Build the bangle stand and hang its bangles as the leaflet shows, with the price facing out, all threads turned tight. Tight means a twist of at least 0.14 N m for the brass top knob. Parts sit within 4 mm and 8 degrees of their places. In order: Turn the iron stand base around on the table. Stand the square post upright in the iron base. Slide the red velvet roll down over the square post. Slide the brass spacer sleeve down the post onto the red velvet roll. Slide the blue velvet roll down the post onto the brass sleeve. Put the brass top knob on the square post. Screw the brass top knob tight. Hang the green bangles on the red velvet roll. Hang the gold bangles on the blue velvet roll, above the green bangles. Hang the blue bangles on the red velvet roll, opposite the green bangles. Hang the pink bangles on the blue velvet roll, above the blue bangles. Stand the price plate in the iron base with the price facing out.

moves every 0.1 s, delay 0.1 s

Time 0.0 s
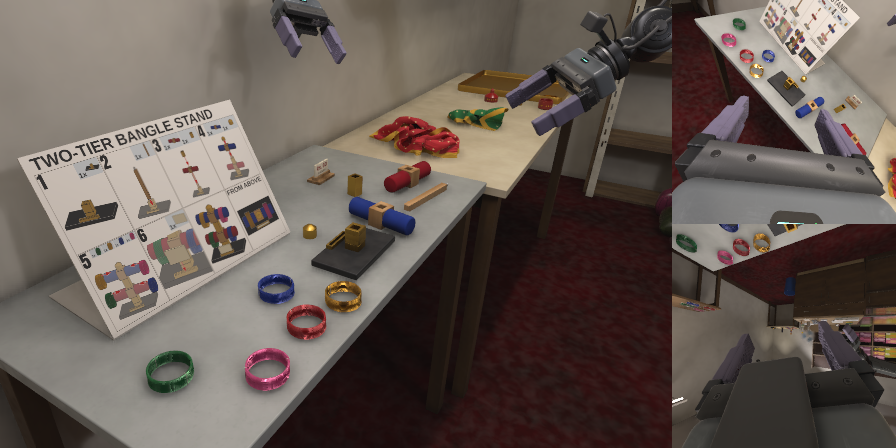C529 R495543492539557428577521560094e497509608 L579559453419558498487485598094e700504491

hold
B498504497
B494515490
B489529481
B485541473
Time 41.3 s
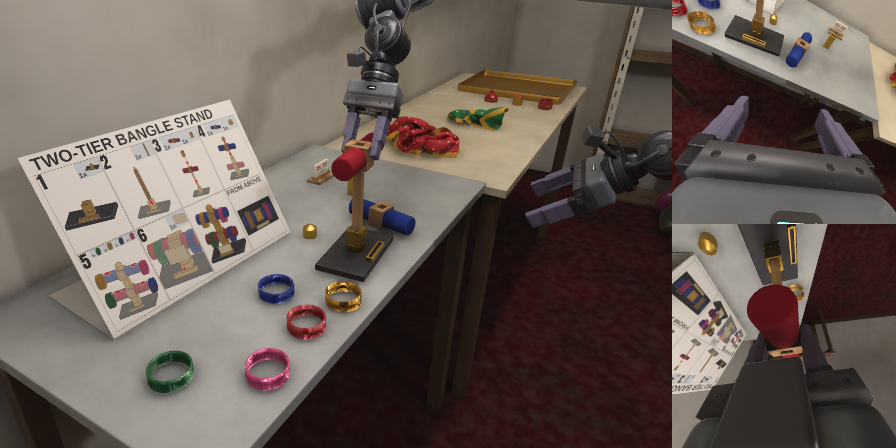C529 R513582462477581447591499459044e549518571 L592600453428558539537485592094e715545426

R500530500
R500532500499500501500
R500534500
R500533500
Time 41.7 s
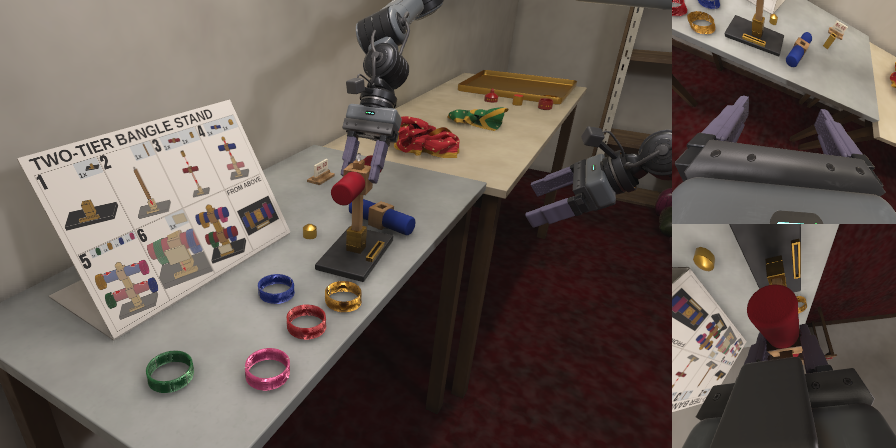C529 R513596462476581446591500459044e552524569 L592600453428558539537485592094e715545426

R500532500
R500529500
R500523501
R500514500
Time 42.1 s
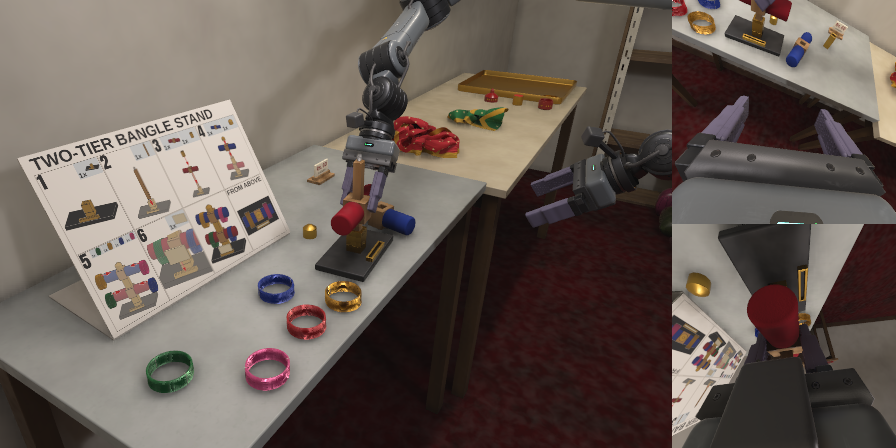C529 R513610462476581446591500459044e555529566 L592600453428558539537485592094e715545426

R499507500
R500503500
hold
hold
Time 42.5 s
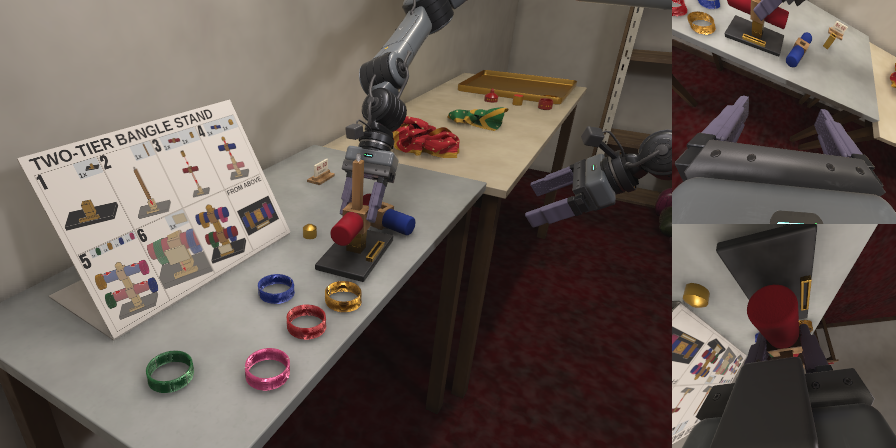C529 R513613462476581446591500459044e556529565 L592600453428558539537485592094e715545426

R500500500
hold
hold
hold
R500500500500500500518
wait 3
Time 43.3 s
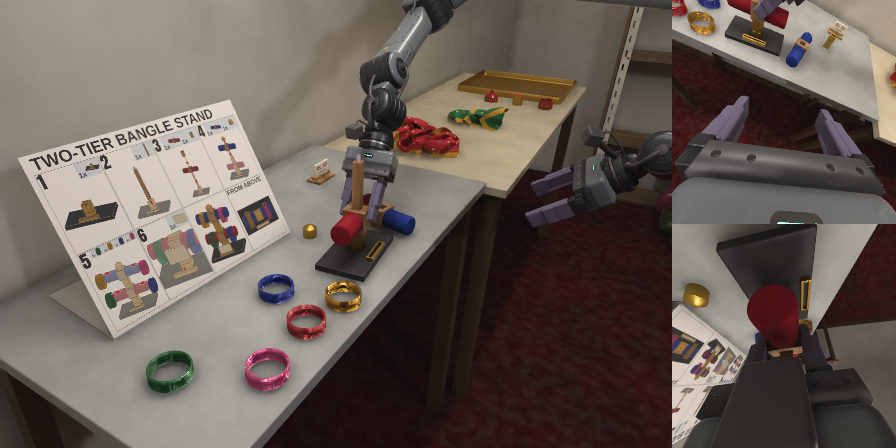C529 R513613462476581446591500459058e556529565 L592600453428558539537485592094e715545426

hold
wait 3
R501499501
R502497503
R504490508
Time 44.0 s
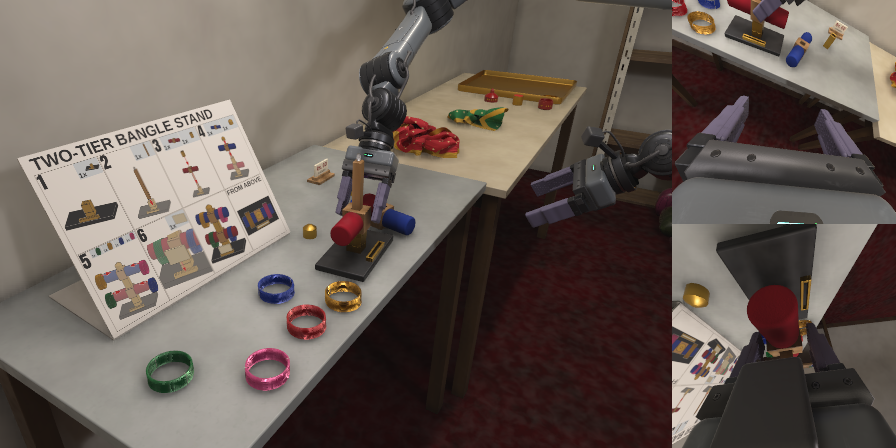C529 R513612462476581446591500459062e556529566 L592600453428558539537485592094e715545426

R506482514
R509476521
R512473527
R517476533
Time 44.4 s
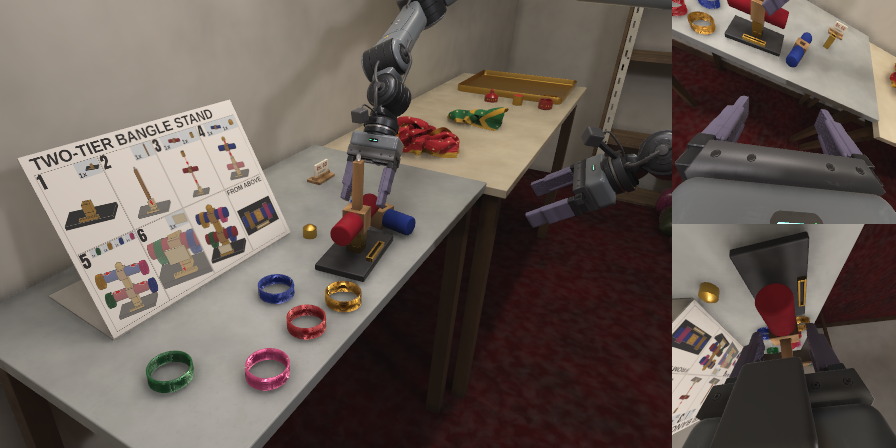C529 R517603470476581446591500459062e552526580 L592600453428558539537485592094e715545426

R521482538
R523489541
R524493543
R525496543
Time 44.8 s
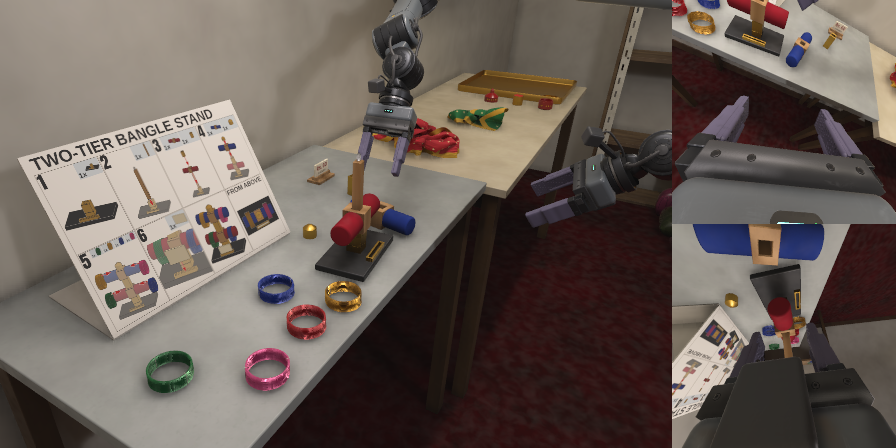C529 R526596487476581446591500459062e552524601 L592600453428558539537485592094e715545426

R526498543500500499497
R526500543
R525500543
R525501543
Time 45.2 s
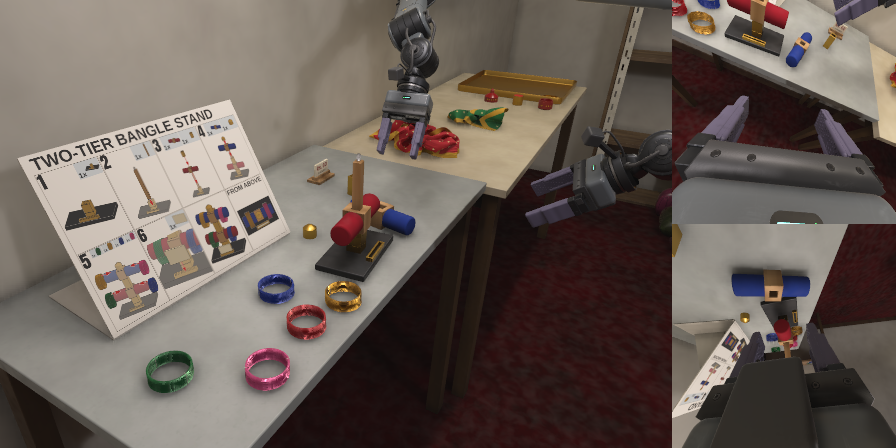C529 R538595507476581446591499459062e558520621 L592600453428558539537485592094e715545426

R524502541500499500495
R521502535
R517501527500500500500
R510501516
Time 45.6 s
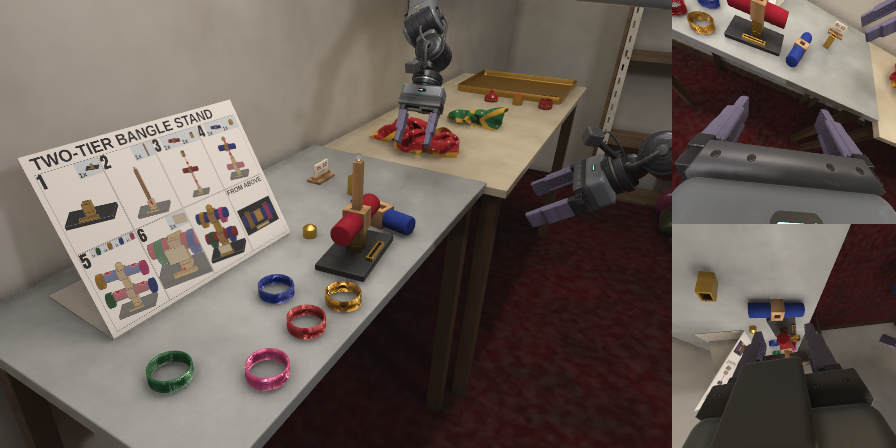C529 R548596524476581446591500459057e565514635 L592600453428558539537485592094e715545426

R505501508
hold
hold
hold
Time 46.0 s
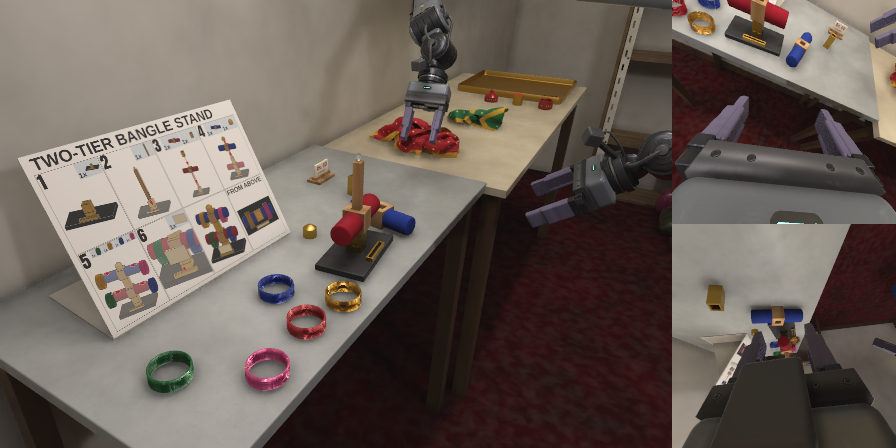C529 R550596527476581446591500459057e566513637 L592600453428558539537485592094e715545426

B504499500
B514497500
B528494499
R496499499 B542491499
B551489499
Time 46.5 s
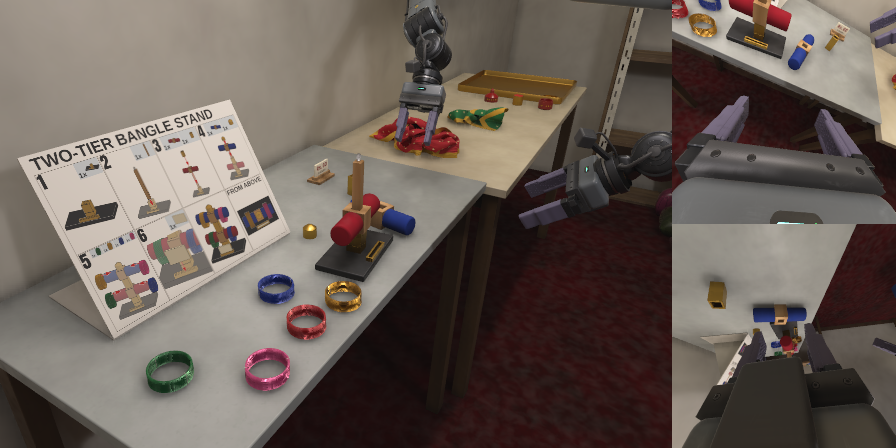C529 R542596525476581446591499459057e555513634 L584601451428558539537485592094e704545423

B554488500
B552489500
B546490499
B536492499
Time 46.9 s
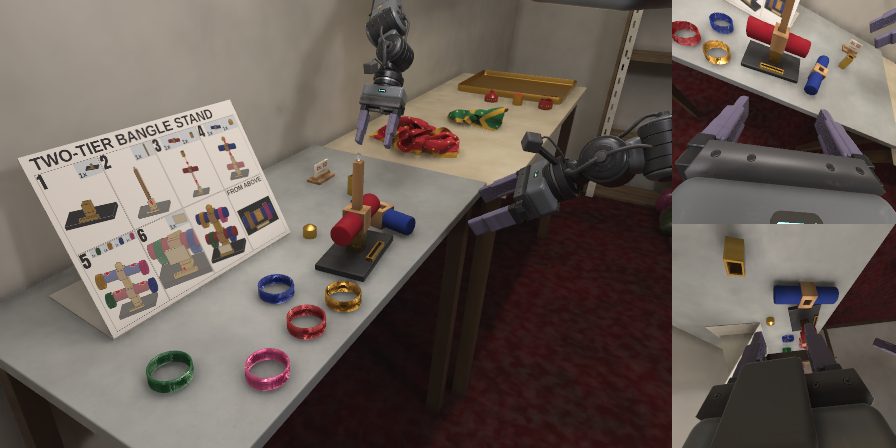C529 R518596518476581446591500459057e532513628 L560600444428558539538485591094e681545416

B522495500
hold
hold
hold
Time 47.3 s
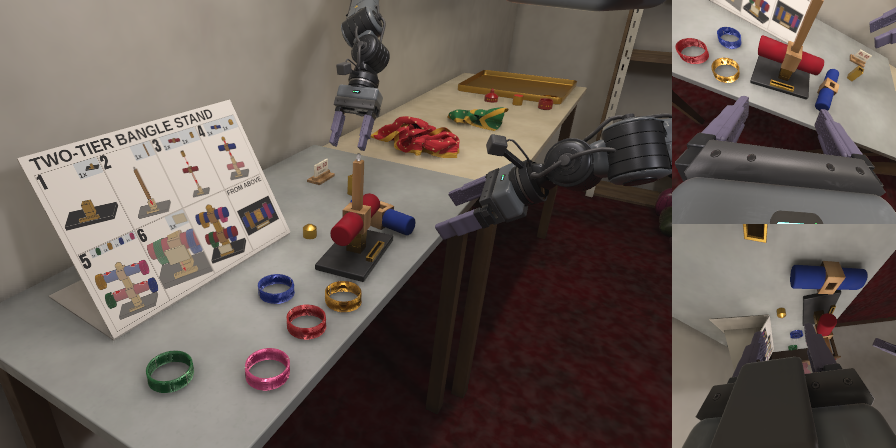C529 R510596516476581446591500459057e527513626 L551600442428558539538485591094e675545414

hold
hold
hold
hold
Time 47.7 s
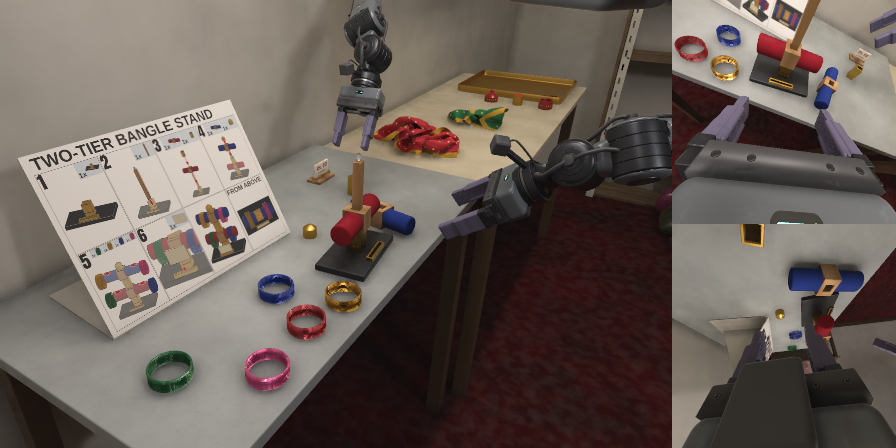C529 R511596516476581446591500459057e527513626 L552600442428558539538485591094e676545415

R501501502 L501500498
R502502505 L502499493
R504506512500503500500 L506497482499499499500
R506510519500506500500 L510496470497497498500
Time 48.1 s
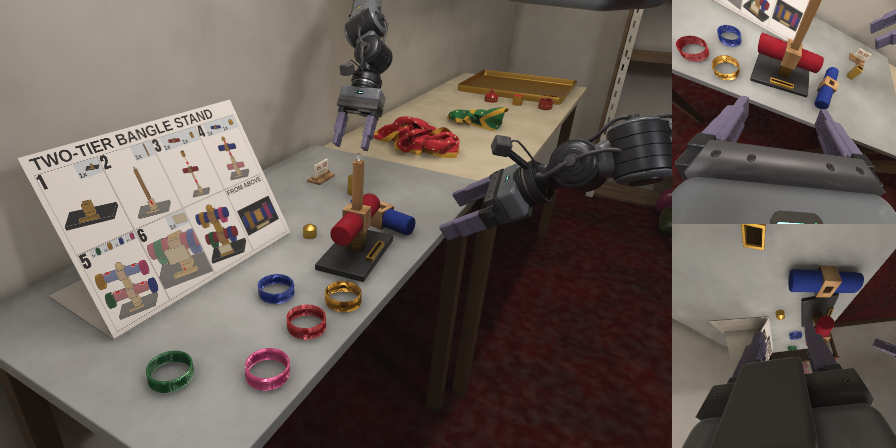C529 R511596518476581447591500458057e528513628 L553600440428558539538485591094e676543413

R509515524499509501500 L514494460494495498500
R509519527499513501500 L516493453492493497500
R508522526499515501500 L517494450492492496500e514478489
R505524522499516501500 L515494450492492496496
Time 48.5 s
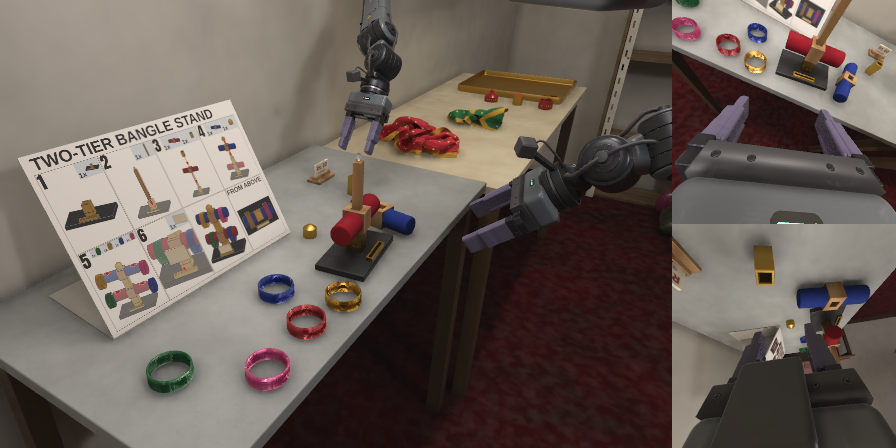C529 R515604529467580451583500444057e534513633 L559597421428564527529493595094e683533407

R503524517499513501500 L514494457493493497500
R502520511499509501500 L511495466494495498494
R501514506499506501500 L507497479
R500507502 L503499490499499500500
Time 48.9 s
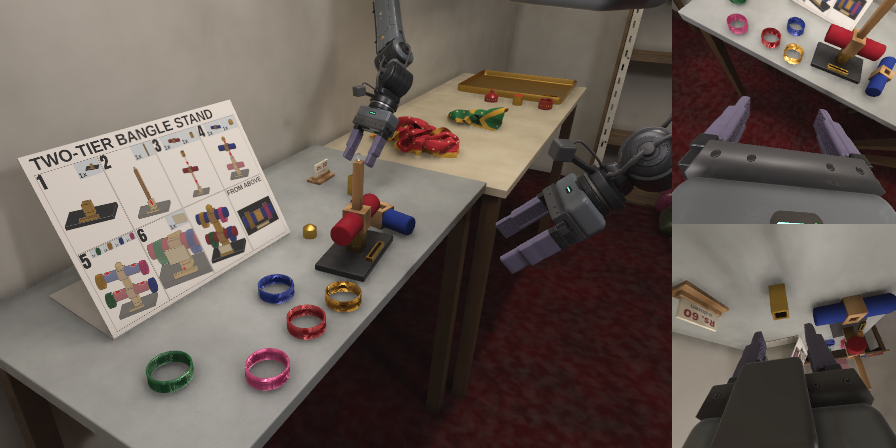C529 R516613535457579456571500430057e537518633 L565595404429569514520501598088e686526403

hold
R500500500
L500500500
hold
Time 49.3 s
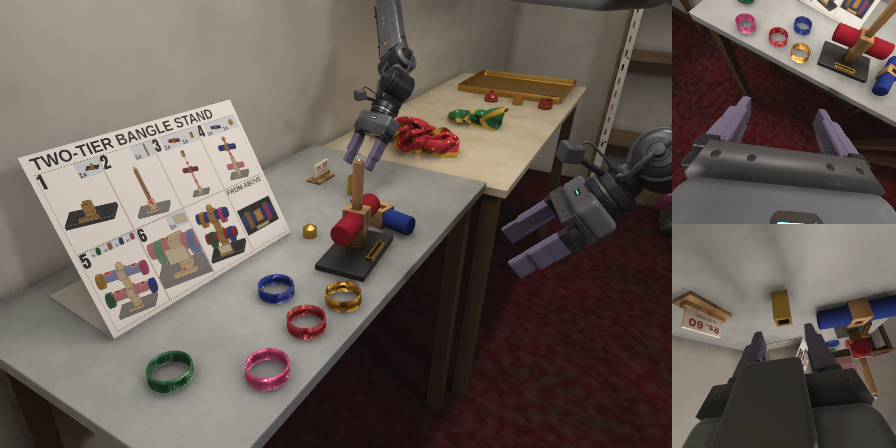C529 R516615536457579456571500429057e537519633 L565595402429569513519501598088e686525403

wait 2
R500502499
R499506498
R497513496
R496519495500501500500
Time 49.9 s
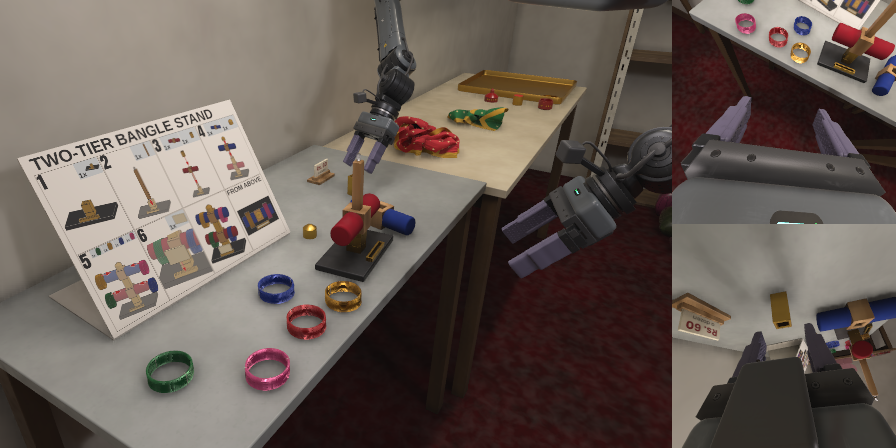C529 R515618535457579456571500429057e537521631 L565595402429569513519501598088e686525403

R497521496
R499520498 L500500500
R500514500
R500507500
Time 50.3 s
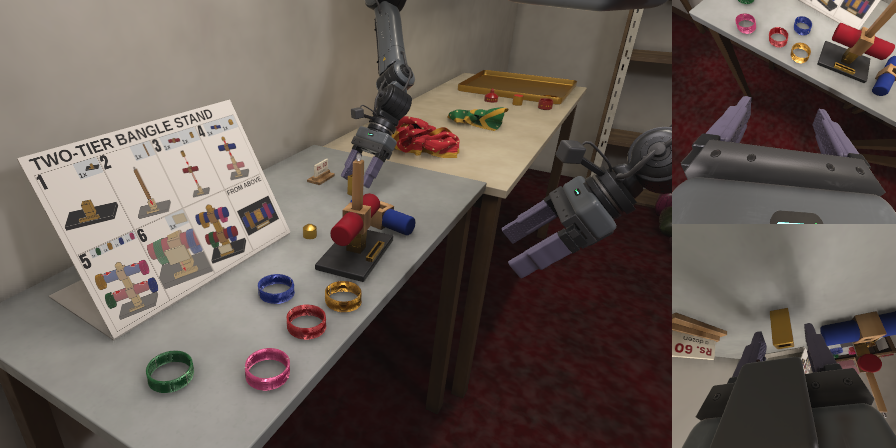C529 R515626533456579457570500429057e537526628 L565595402429569513519501598088e686525403

R500503500
hold
hold
R500499500500500500460
R499499500500500500460
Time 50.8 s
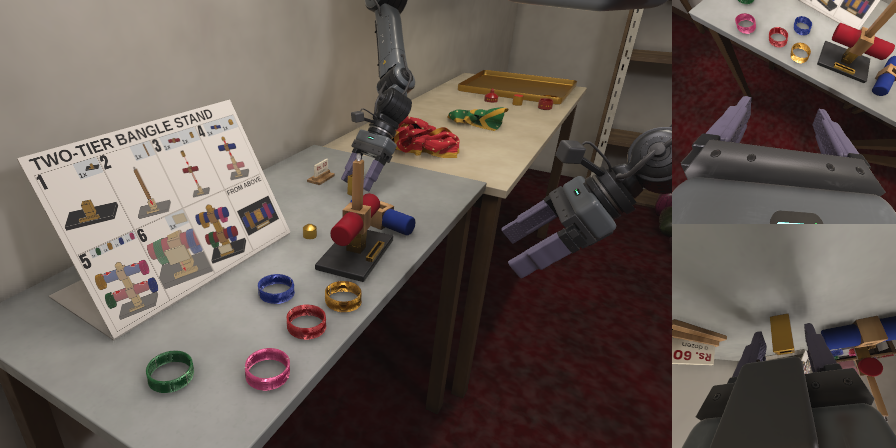C529 R515627533456579457570500429057e537527627 L565595402429569513519501598088e686525403

R499500500500500500460
hold
hold
R500500500500500500460
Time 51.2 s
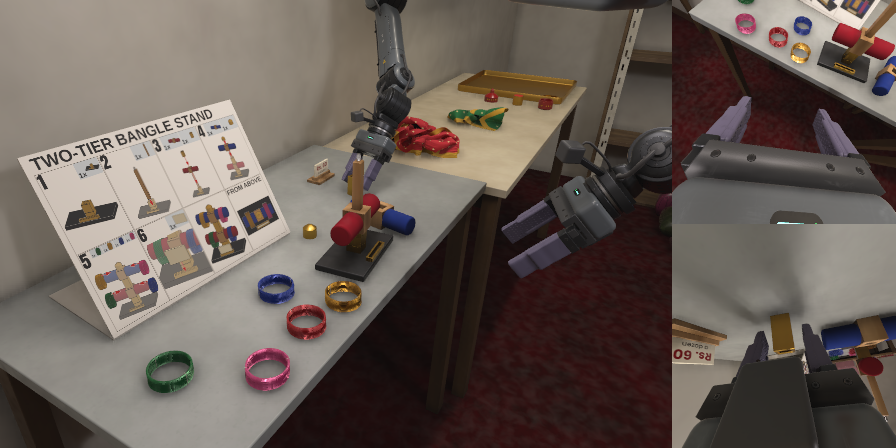C529 R515627533456579457570500429036e537527627 L565595402429569513519501598088e686525403

R500500500500500500471
hold
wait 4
R500498500
R500494500
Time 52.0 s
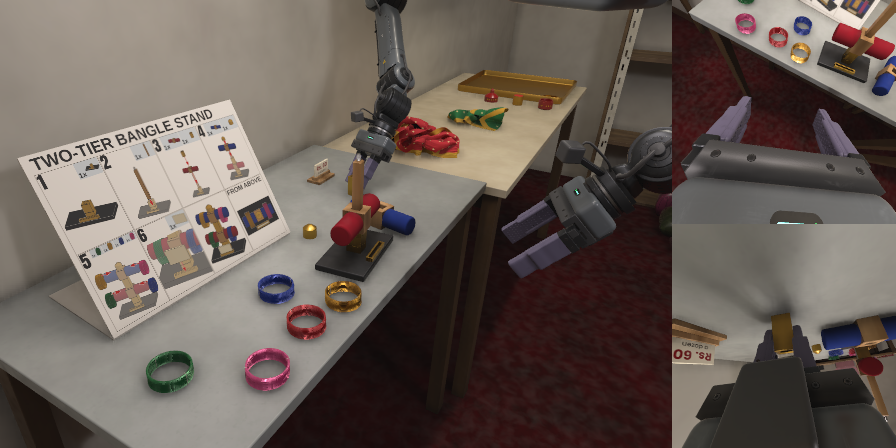C529 R515626533456579457570500429026e537527628 L565595402429569513519501598088e686525403

R500486499
R500476498500499500500
R500465496501497500500
R500457494500496500500
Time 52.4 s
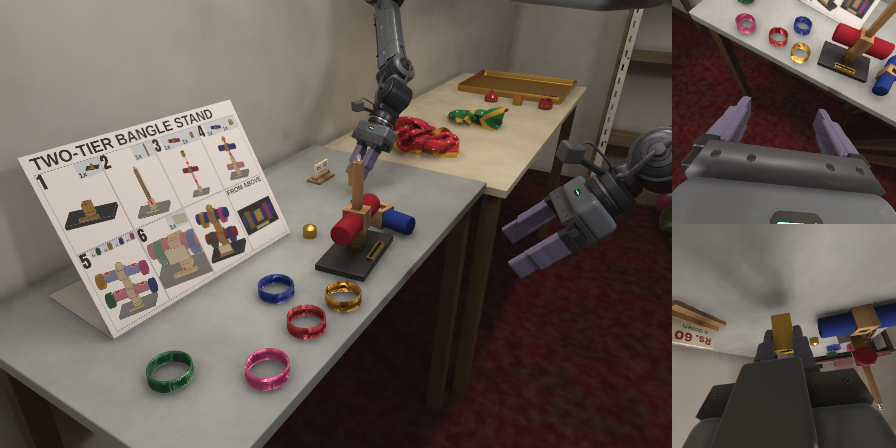C529 R515616532457579456572500430026e536521631 L565595402429569513519501598088e686525403

R500454491500496500500
R501453487500495500500
R500454482500495500500
R499456479500495500500
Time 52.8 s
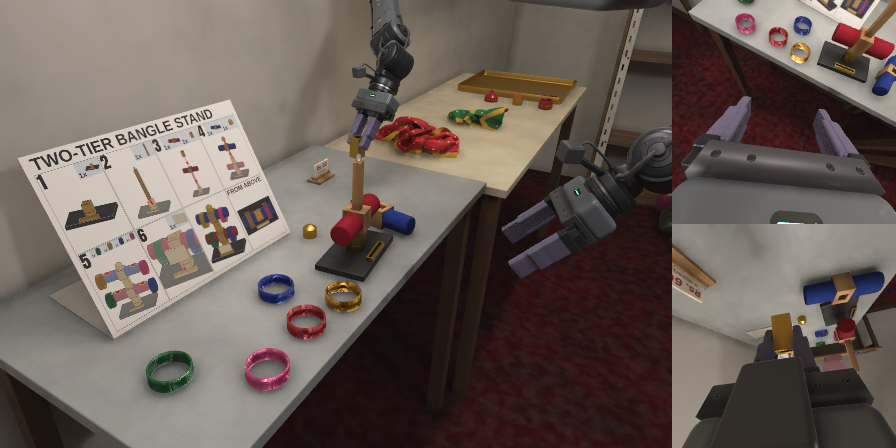C529 R515595527460579453576500435026e534512634 L565595402429569513519501598088e686525403

R500458474500495499500e482492487
R500461470500495499500
R499465466501495500500
R499469463501495500500
